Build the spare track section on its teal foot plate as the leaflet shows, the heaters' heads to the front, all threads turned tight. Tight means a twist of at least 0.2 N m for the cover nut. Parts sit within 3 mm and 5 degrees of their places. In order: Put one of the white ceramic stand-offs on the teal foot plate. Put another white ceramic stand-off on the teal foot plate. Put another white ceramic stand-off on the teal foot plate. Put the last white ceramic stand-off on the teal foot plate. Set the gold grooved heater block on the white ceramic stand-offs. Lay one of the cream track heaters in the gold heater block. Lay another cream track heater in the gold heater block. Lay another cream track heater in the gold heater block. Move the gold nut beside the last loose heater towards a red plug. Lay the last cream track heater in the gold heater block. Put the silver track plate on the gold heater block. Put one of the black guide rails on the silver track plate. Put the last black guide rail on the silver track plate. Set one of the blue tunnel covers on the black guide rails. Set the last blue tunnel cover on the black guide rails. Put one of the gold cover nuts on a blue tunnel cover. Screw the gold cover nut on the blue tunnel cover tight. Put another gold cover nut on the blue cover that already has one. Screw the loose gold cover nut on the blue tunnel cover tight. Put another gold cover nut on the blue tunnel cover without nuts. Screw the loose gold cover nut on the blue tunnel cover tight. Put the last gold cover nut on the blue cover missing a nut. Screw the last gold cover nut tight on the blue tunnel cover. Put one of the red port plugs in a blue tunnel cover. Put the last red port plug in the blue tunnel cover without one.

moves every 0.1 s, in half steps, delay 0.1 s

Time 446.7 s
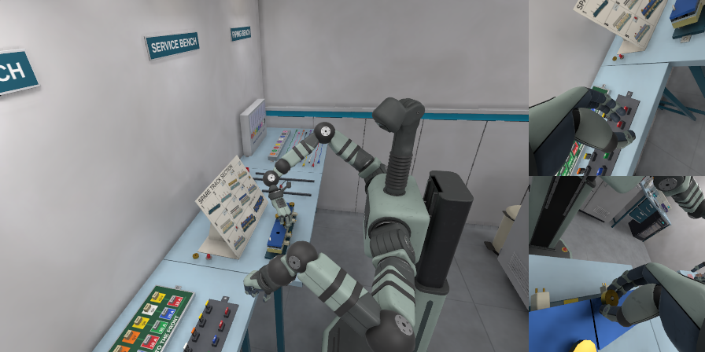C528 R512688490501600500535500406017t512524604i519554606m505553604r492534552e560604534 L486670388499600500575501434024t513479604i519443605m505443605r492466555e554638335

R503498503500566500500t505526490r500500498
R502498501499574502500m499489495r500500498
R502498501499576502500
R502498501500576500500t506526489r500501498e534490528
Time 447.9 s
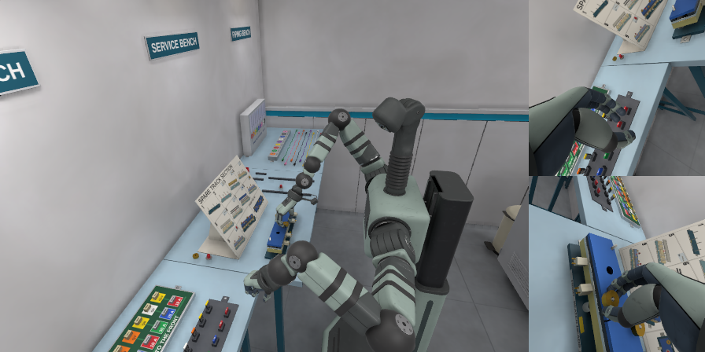C528 R512688490501600499406500467016t508525604i520554605m505554605r492536547e573591534 L486670388499600500575501434024t513479604i519443605m505443605r492466555e554638336

R501498498500558500500t512527489
R501498498500540500500
hold
hold
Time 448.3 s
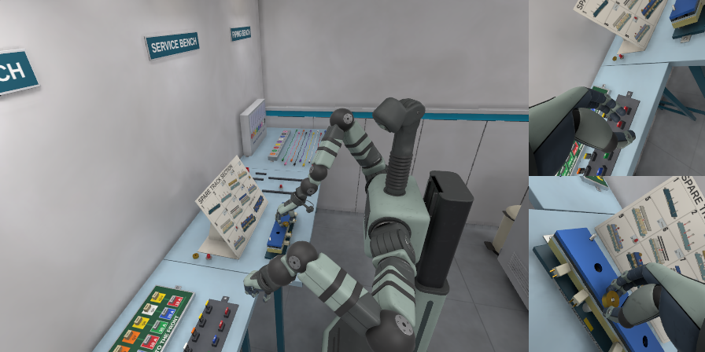C528 R512688490500600500400500509016t507525604i520552605m505554605r492536547e571587517 L486670388499600500575501434024t513479604i519443605m505443605r492466555e554638336

R501498498498502499500t514527489m499487494
hold
R501498498500500500500
R501498498500510500500t514527488
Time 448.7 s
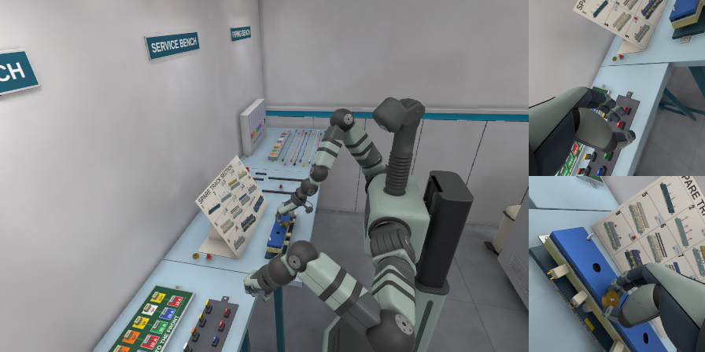C528 R512688490500600500401500511016t508525604i520553605m505553605r492536547e571587517 L486670389499600500575501434024t513479604i519443605m505443605r492466555e554638336

R501498498500528500500
R499498497500540500500
R499498497498544499500t515528488
R499498497498536499500
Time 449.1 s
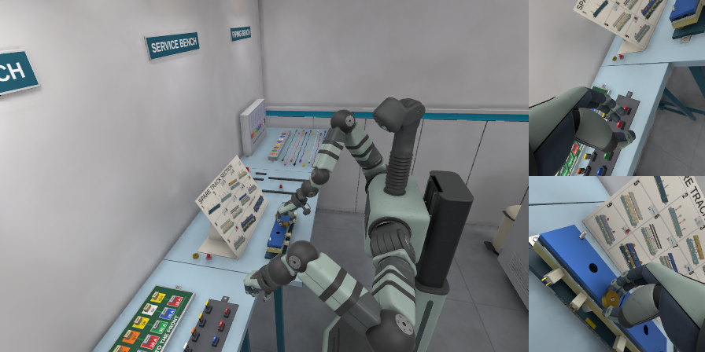C528 R512688490500600500404500528016t507525604i520552605m504553605r492536547e571586510 L486670388499600500575501434024t513479604i519443605m505443605r492466555e554638336

hold
Rt517528488i497487495
hold
Rt518528487
